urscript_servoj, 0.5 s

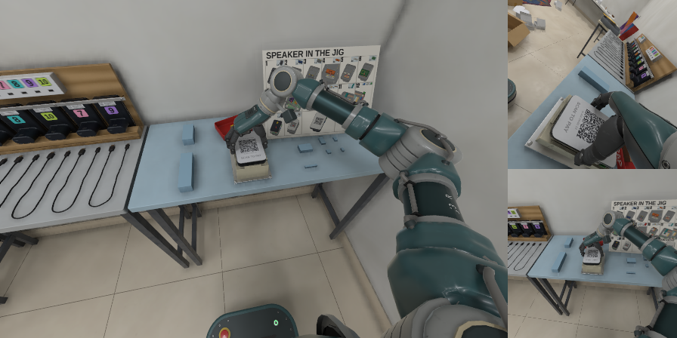R joints 77 41 -71 85 106 -73 -49, 566 -75 79, 2 1 -100, 2 100 1, 89, tips 14 -8 123, 24 95 125, 6 96 125, -10 43 56, -22 42 51. Torso joints 579. Base. Camera 129 -17 496, 63 -11 -77, -18 -98 0
servoj([1.3427, 0.7201, -1.2359, 1.4922, 1.8539, -1.2769, -0.8639])
rq_move(18)
set_thumb([0.014, -0.008, 0.123])
set_index([0.024, 0.095, 0.125])
set_middle([0.006, 0.096, 0.125])
set_ring([-0.010, 0.043, 0.056])
set_little([-0.022, 0.042, 0.051])
set_torso([0.579])
set_base([0.000, 0.000, 0.0000])

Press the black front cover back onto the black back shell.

rq_move(0)
set_thumb([0.015, -0.012, 0.123])
set_index([0.024, 0.105, 0.125])
set_middle([0.007, 0.106, 0.125])
set_ring([-0.010, 0.041, 0.063])
set_little([-0.021, 0.040, 0.057])
